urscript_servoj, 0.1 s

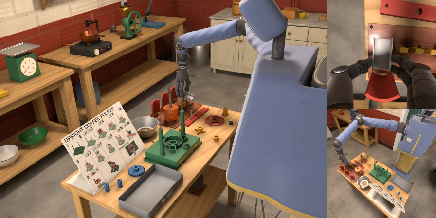R joints 103 60 -123 74 -71 12 16, 787 -705 80, 0 0 -100, 5 100 0, 43, tips 0 -33 175, 15 33 177, -15 33 177. Torso joints 655. Base. Camera -177 1094 1057, 47 -75 -47, -86 -50 -6
servoj([1.8015, 1.0545, -2.1461, 1.2830, -1.2384, 0.2031, 0.2772])
rq_move(183)
set_thumb([0.000, -0.033, 0.175])
set_index([0.015, 0.033, 0.177])
set_middle([-0.015, 0.033, 0.177])
set_torso([0.655])
set_base([0.000, 0.000, 0.0000])

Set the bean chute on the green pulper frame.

servoj([1.8425, 1.0939, -2.1333, 1.3619, -1.2810, 0.1768, 0.3061])
rq_move(208)
set_thumb([0.000, 0.004, 0.160])
set_index([0.015, 0.003, 0.167])
set_middle([-0.015, 0.004, 0.168])
set_base([0.000, 0.000, 0.0001])
